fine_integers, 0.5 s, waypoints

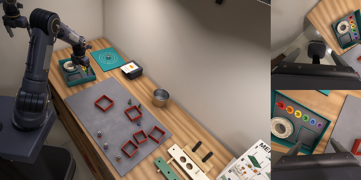R 471 -279 962, 0 0 -100, -39 -92 0, 101. L 472 57 1154, 0 0 -100, 0 -100 0, 110. Base. Camera -399 -638 1791, 68 -1 -73, 11 -99 12
47057,-27860,96198,-30765,6248,-30,10112,47243,5723,115364,-31408,2,42,11000,0,0,0

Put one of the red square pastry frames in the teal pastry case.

34328,-42808,96224,-30052,9174,116,10112,47229,5716,115374,-31406,0,34,11000,15,11,1
